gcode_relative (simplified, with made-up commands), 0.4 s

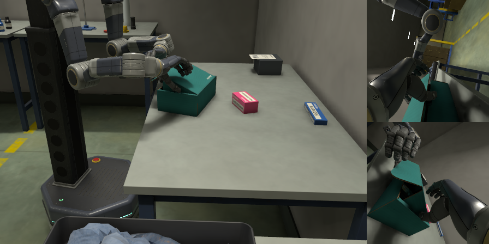R 520 -216 914, 48 44 -76, 6 85 53, 57, tips 14 12 125, 21 84 125, 4 84 125, -13 85 121, -28 87 109. L 395 -133 892, 43 -69 -58, 51 72 -47, 62, tips 15 -9 124, 21 -85 126, 4 -85 125, -12 -86 122, -27 -88 109. Base. Camera 793 -1307 1299, -21 88 -44, 97 24 1

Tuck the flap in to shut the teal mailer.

T1 G91 G1 X0.1 Y-0.1 Z1.1 A0.0 B0.0 C0.0 S67.8
T1 M100 (thumb) 1.3 -1.6 -1.1
T2 G91 G1 X-1.3 Y0.4 Z0.5
